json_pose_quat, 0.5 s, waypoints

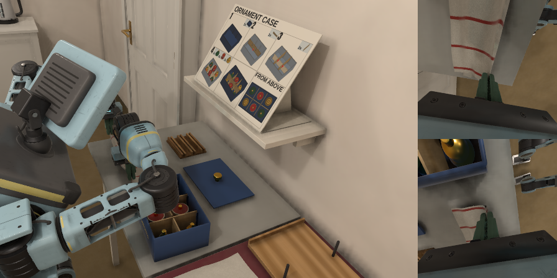R 430 74 839, 1 0 -100, -100 2 -1, 3. L 432 399 843, 0 0 -100, -100 1 0, 3. Base. Camera 196 -871 1587, 42 74 -52, 89 -46 7
{"right": {"position": [0.430, 0.074, 0.839], "rotation": [0.006, -0.700, 0.714, -0.004], "gripper": 0.003}, "left": {"position": [0.432, 0.399, 0.843], "rotation": [0.001, -0.703, 0.711, 0.000], "gripper": 0.003}, "base": [0.000, 0.000, 0.000]}

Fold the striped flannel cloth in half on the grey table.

{"right": {"position": [0.373, 0.076, 0.799], "rotation": [0.006, -0.699, 0.715, 0.001], "gripper": 0.030}, "left": {"position": [0.374, 0.399, 0.802], "rotation": [0.001, -0.703, 0.711, -0.001], "gripper": 0.030}}
